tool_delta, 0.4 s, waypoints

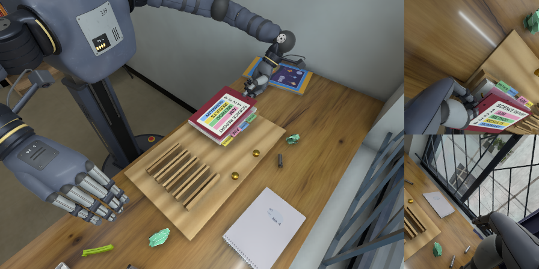R -198 365 165, 16 98 -8, 89 -18 -42, 96, tips 15 -12 123, 21 106 124, 4 106 125, -13 107 122, -28 104 102. L 144 548 619, -80 23 -55, -17 -97 -15, 0, tips 15 -41 123, 24 -52 125, 7 -53 124, -10 -43 56, -22 -42 51. Camera 630, -2 78 62, 100 3 0

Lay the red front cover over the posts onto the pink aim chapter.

R500500500 L501496505548500501500t505462477i494521488m498518488r500500500l501500500
